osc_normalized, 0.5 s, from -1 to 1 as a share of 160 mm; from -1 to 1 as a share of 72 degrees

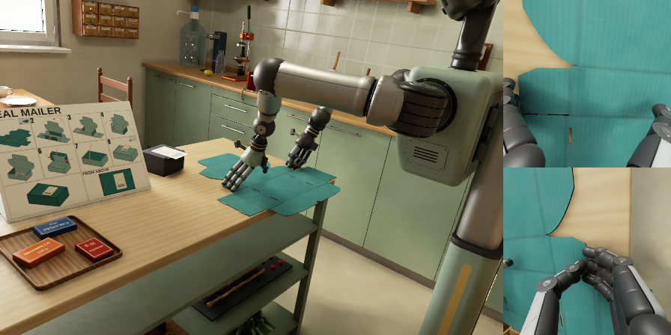R 630 -193 839, 23 33 -92, 0 -94 -34, 0, tips 0 -9 145, 23 2 146, 0 6 147, -23 -3 143. L 634 89 829, 23 -5 -97, 1 -100 6, 126, tips 0 101 125, 23 -101 130, 0 -101 130, -23 -104 128. Base. Camera -185 1118 1380, 58 -74 -35, -75 -65 12

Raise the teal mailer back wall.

[-0.244, -0.001, 0.002, 0.000, 0.000, 0.000, 1.00, 0.000, 0.000, 0.000, 0.000, 0.000, 0.000, 0.000, 0.000, 0.000, 0.000, 0.000, 0.000, -0.247, 0.004, -0.001, 0.000, 0.000, 0.000, -1.00, 0.000, 0.000, 0.000, 0.000, 0.000, 0.000, 0.000, 0.000, 0.000, 0.000, 0.000, 0.000, 0.000, 0.000, 0.000]
